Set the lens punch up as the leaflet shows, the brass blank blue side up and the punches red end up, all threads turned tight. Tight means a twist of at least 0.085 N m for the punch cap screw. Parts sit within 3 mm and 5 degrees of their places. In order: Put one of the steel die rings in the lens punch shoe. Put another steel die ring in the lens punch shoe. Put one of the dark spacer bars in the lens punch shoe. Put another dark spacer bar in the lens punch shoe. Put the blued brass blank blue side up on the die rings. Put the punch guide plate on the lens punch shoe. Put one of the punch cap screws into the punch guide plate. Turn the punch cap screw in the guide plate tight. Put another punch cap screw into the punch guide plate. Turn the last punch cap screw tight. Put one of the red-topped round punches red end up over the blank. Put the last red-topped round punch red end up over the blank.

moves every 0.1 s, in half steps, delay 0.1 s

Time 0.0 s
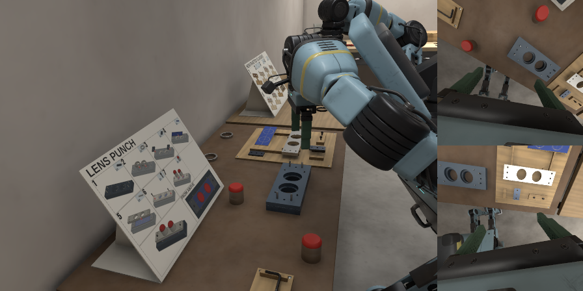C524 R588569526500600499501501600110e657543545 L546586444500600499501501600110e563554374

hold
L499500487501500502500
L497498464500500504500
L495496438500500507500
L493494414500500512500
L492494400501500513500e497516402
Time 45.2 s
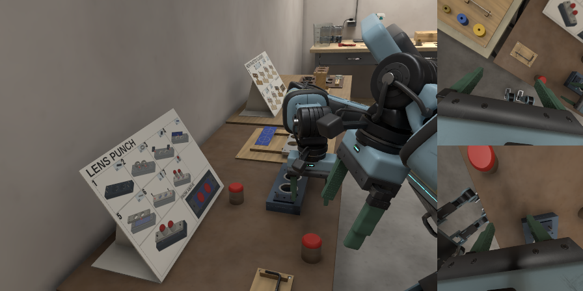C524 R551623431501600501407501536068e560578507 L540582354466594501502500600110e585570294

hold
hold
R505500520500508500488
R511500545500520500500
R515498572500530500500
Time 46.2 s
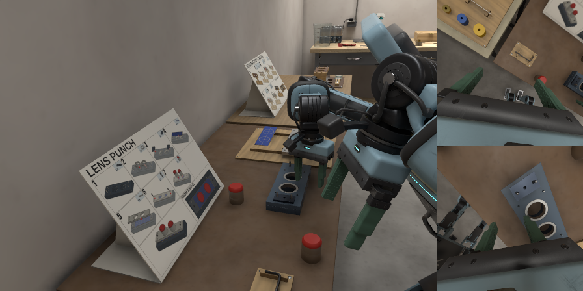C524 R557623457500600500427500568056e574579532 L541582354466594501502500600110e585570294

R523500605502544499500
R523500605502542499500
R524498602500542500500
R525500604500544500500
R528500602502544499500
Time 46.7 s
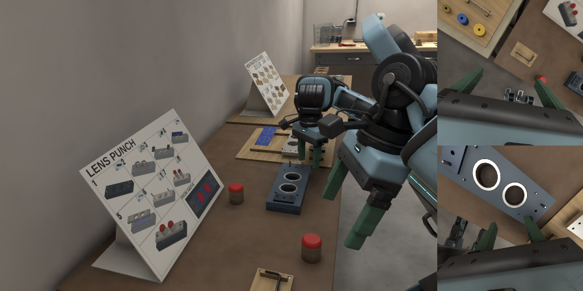C524 R564623486500600499460501592056e598587553 L541582354466594501502500600110e585570294

R533500602502542499500
R538500599502542499500
R542500598502544499500
R546500596502544499500
R547502595502544499500
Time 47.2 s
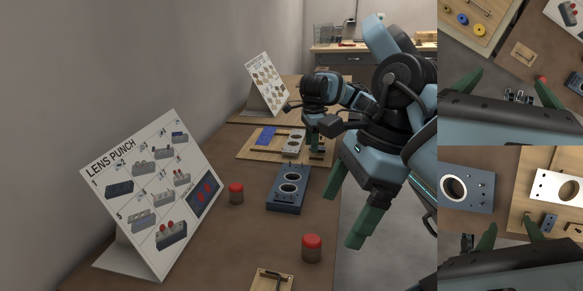C524 R573623514500600500501500600056e626597563 L541582354466594501502500600110e585570294

R545512587502540499500
R541524576502536499500e589520493 Le498500501
R526536547500522500500e569508491
R511540519e540500493
R501526506503500501500
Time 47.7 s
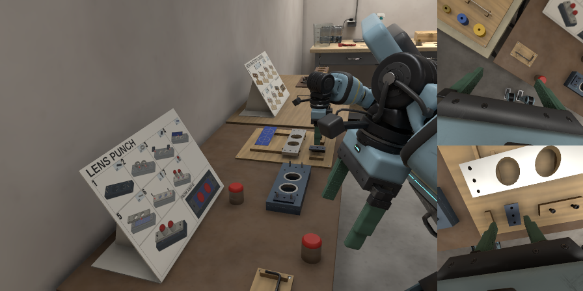C524 R584628535500600499535501594056e650604562 L541582354466594501502500600110e585570294

hold
R500500500500500500500
hold
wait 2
R500504500
R500508500
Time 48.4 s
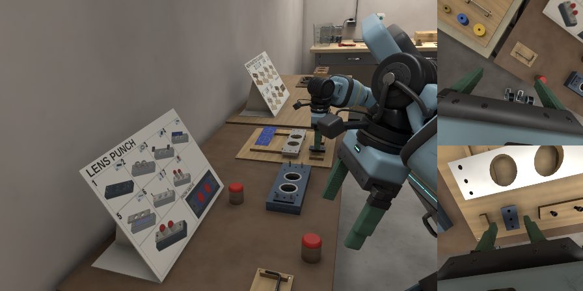C524 R584631536500600500535500594056e652603562 L541582354466594501502500600110e585570294

R498510501
R498510501500502500500
R499510503
R501510502
R501508502
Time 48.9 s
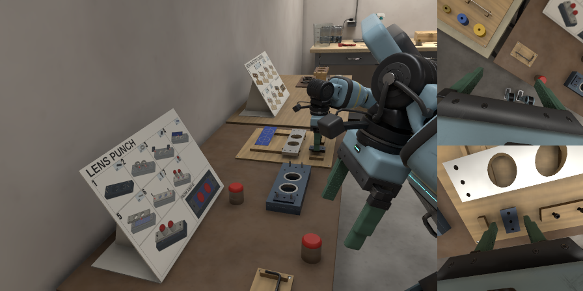C524 R584634536500600500536500593056e653603562 L541582354466594501502500600110e585570294

R498508501
R498506501
hold
hold
R500500500500500500460
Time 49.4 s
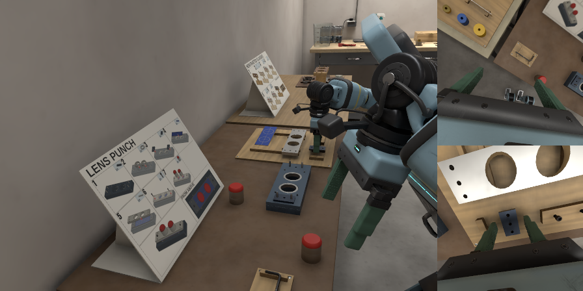C524 R584636536500600500536500593056e653603562 L541582354466594501502500600110e585570294

R500500500500500500460
R500500500500500500460
R500500500500500500462
hold
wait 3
R500480500
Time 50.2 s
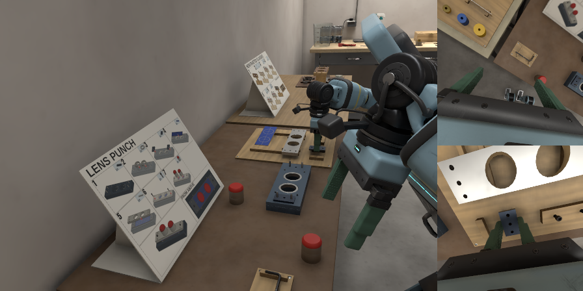C524 R584636536500600500536500593032e653603562 L541582354466594501502500600110e585570294

R498458497
R489442486
R477438469
R462456448
R450482432
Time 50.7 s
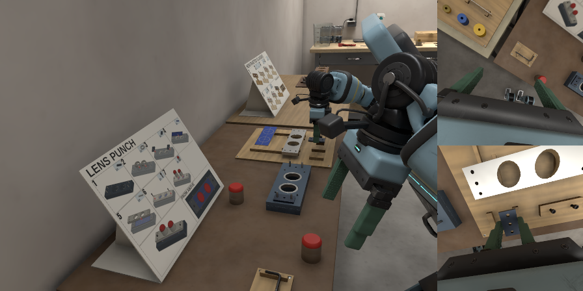C524 R582624533500600500536500593032e645601563 L541582354466594501502500600110e585570294

R445494423
R445496423
R446496425e405480482
R446496425e405478477
R447498427e412480473
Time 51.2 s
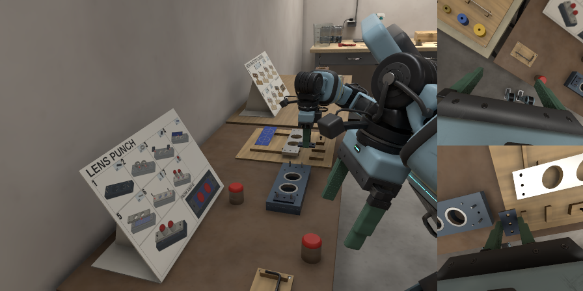C524 R567622513501600500536499593032e619596562 L541582354466594501502500600110e585570294

R454506434
R469514456
R484524477
R495518491
R499506498500500500500
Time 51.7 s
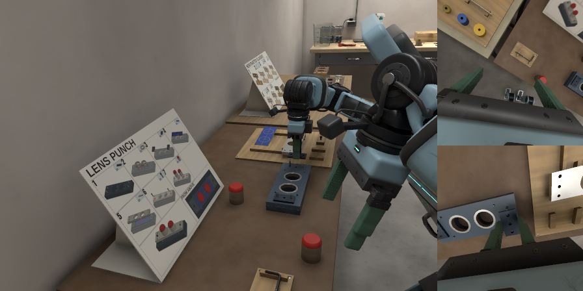C524 R557624498501600500536500593032e602594556 L541582354466594501502500600110e585570294

hold
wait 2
R498502501
R498504501
R498508501
R497508502
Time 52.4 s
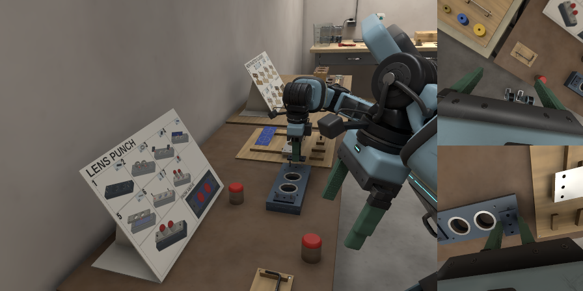C524 R557626498501600500536500593032e602594556 L541582354466594501502500600110e585570294

R498508501
R500510500
R500512500
R500512500
R500510500
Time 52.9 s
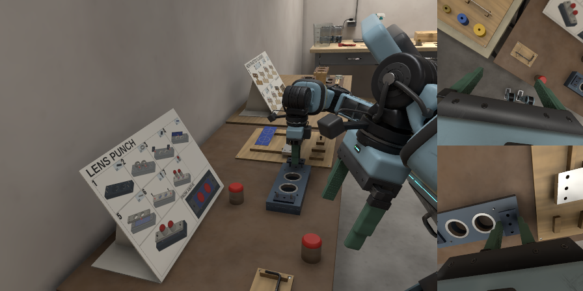C524 R556628498501600500536500593032e602595556 L541582354466594501502500600110e585570294

R500510500
R500510500
R500510500
R501510502
R501512502
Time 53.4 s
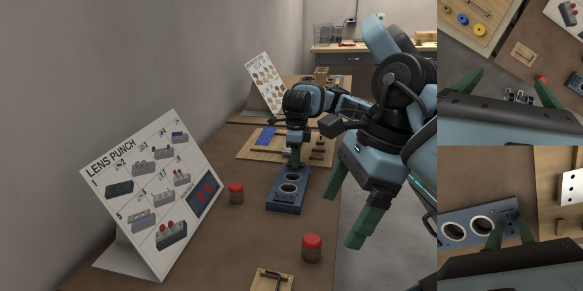C524 R556631498501600500536500593032e602596557 L541582354466594501502500600110e585570294

R500510500
R500506500
hold
hold
R500500500
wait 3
R500500500500500500513
hold
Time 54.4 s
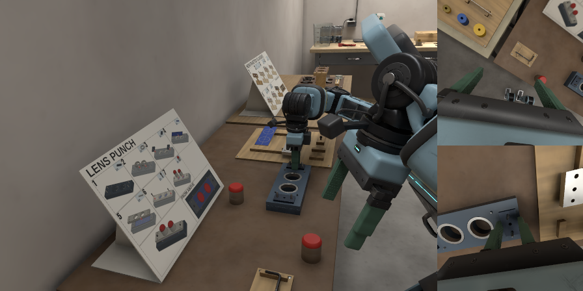C524 R556633499501600500536500593032e603597557 L541582354466594501502500600110e585570294

hold
hold
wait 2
R498478501
R498456508500504500500
R492454537501522502500
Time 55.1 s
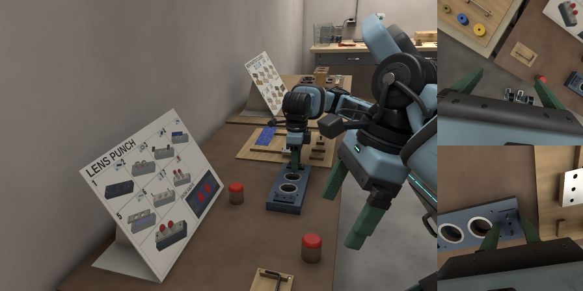C524 R556631499501600500536500593045e603597557 L541582354466594501502500600110e585570294

R484462568503542501500
R480478591504554502500
R478494599504560502537
R478500604505562501500
R476500605507562503500
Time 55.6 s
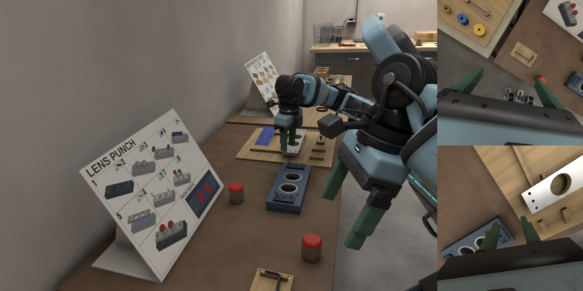C524 R552623517500600502569499573049e610596559 L541582354466594501502500600110e585570294

R476500605507562503500
R478500604507562503500
R478502604507562503500e508496502
R478502604505562501500e501494497
R478500604505562501500
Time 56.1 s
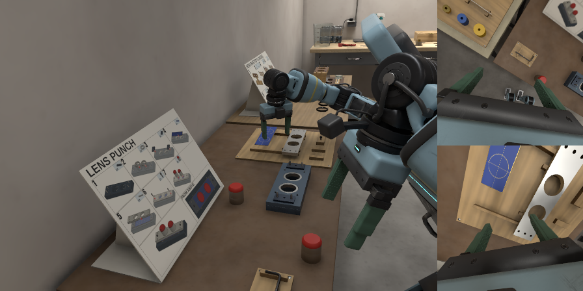C524 R546623546501600506598498521082e615597561 L541582354466594501502500600110e585570293

R478504599508560502500
R480524587508552502500
R485544569507542503500
R491550540504522502500
R497544514
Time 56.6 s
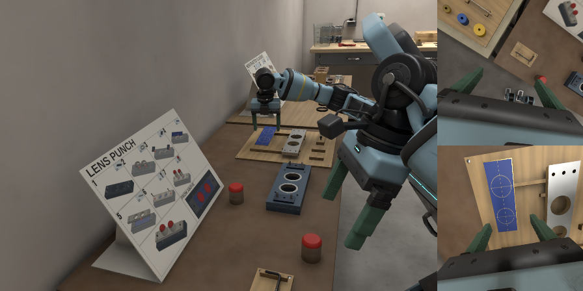C524 R541628571504600509595499469082e612598560 L541582354466594501502500600110e585570293

R497526499
hold
hold
hold
hold
R501502502500502500500
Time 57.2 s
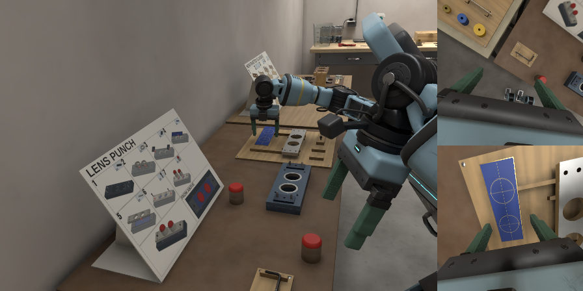C524 R540634572503599510594500467082e613599560 L541582354466594501502500600110e585570293

R499506503
R498510504500504500500
R498510504502504499500
R499510503502504499500
R499510503500504500500
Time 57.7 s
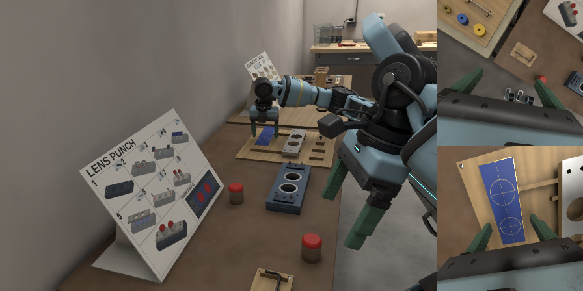C524 R540636573504599510593500464082e612599560 L541582354466594501502500600110e585570293

R499508503
R499508503
R500508500
R500506500
R500504500
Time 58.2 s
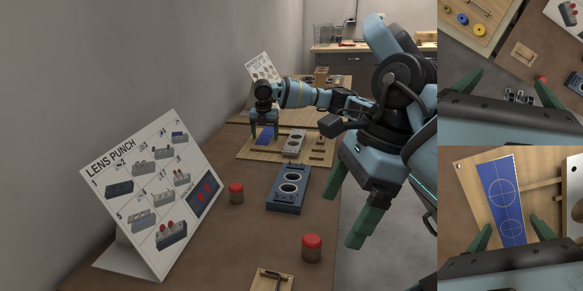C524 R539638573504599510593500463082e612600560 L541582354466594501502500600110e585570293

hold
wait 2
R500500500500500500460
R500500500500500500460
R500500500500500500460
R500500500500500500460
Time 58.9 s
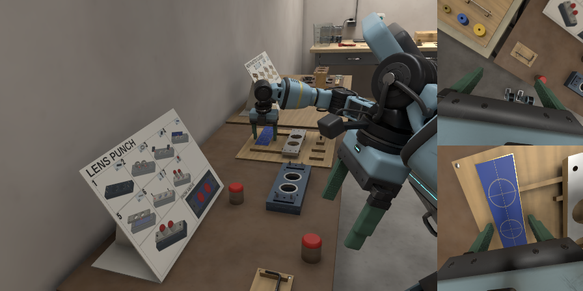C524 R539639573504599510593500463066e612600560 L541582354466594501502500600110e585570293

R500500500500500500490
R500500500500500500490
R500500500500500500490
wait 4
R500478500
R499454498
R499432487e488478496 Le501500502
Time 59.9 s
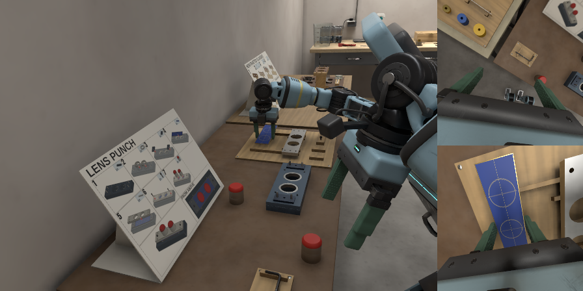C524 R539636574504599510593500463057e612600560 L541582354466594501502500600110e585570293

R501424467
R502448436
R503480412498500501500
R506496401
R507500398497500499500
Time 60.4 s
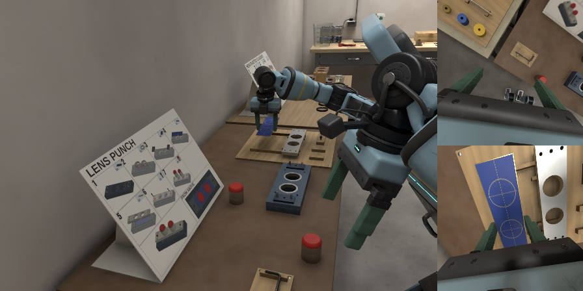C524 R540623558503599510593500463057e610596560 L541582354466594501502500600110e585570294

R505500395496500500500
R505502395e482494490
R504500397e476492491
R504500397496500500500e471490487
R505500395e463494485
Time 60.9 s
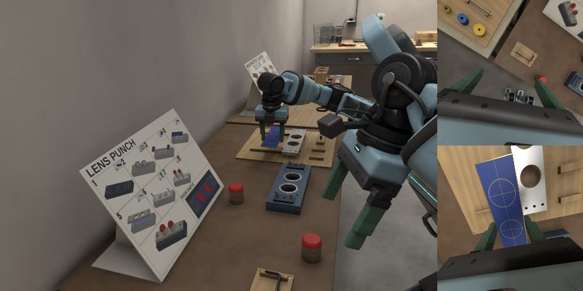C524 R542623530503600508593500463057e606596558 L541582354466594501502500600110e585570294

R505500395e461490481
R506500396498498501500e462476479
R504498397e459466473
R505500399496500500500e458460469
R504500402e456464466
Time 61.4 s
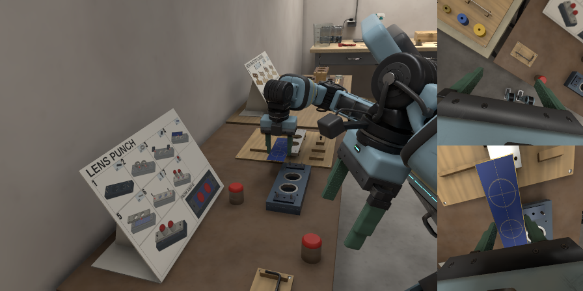C524 R543623502503600507593500464057e595590552 L541582354466594501502500600110e585570294

R505498418e460474468
R503500435e469474472
R503500442498498501500e485444471
R503502442e497412464
R504508440498500501500e504394451
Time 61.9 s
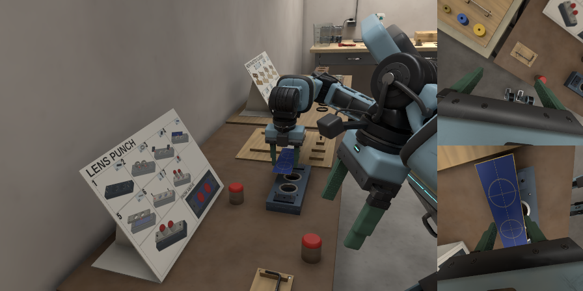C524 R545623481502600505593500464057e586579544 L541582354466594501502500600110e585570294

R503518438e501396439
R502526457498500501500e501428451
R500534481e498468473
R500526496e498490489
hold
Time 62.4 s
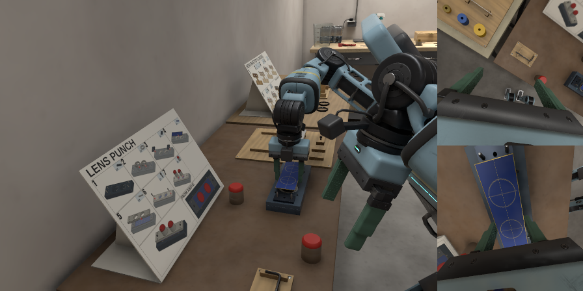C524 R545630470502600504593499464057e586558531 L541582354466594501502500600110e585570294

hold
R500498500
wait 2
R500500500
R501502497
R502504496
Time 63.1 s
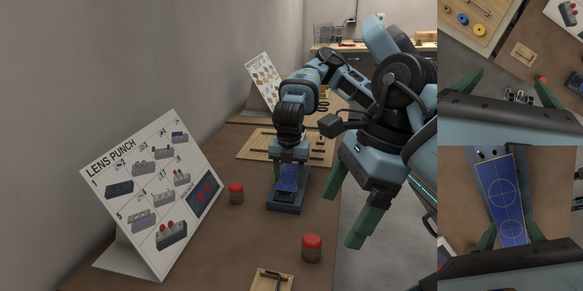C524 R545631470502600504593500464057e586558531 L541582354466594501502500600110e585570294

R502506496502500499500
R501506497e497494490
R498508497e497492490
R498506497e496496493
R499504494e496496493
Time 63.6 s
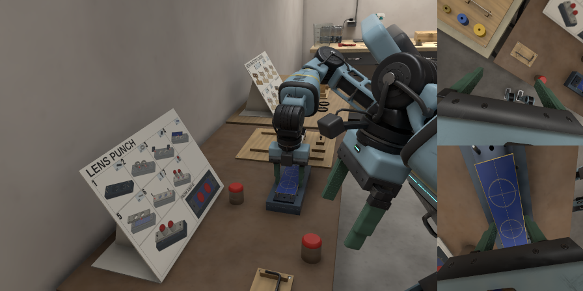C524 R545633469503600505593499464057e585557529 L541582354466594501502500600110e585570294

R499504494497498499500e498498497
R499506498494498501500
R500508500492500502500
hold
hold
